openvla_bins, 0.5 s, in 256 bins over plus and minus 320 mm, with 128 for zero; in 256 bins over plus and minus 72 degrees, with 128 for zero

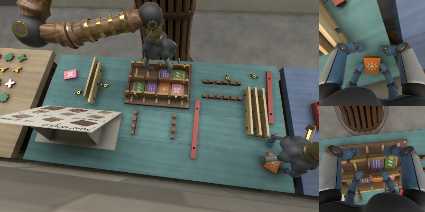R 12 -223 805, 14 28 95, 55 77 -32, 98, tips 0 -57 179, 57 0 179, 1 60 179, -58 0 179. L 515 217 702, 6 33 94, 97 -24 3, 69, tips 0 42 179, 44 0 179, 2 -46 180, -47 2 180. Base. Camera 1604, -6 -33 -94

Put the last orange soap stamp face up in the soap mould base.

76 124 118 131 135 156 125 128 128 128 128 128 128 128 128 128 128 128 128 128 126 124 128 128 128 66 128 127 127 126 128 127 128 130 127 129 128 127 128 128 128
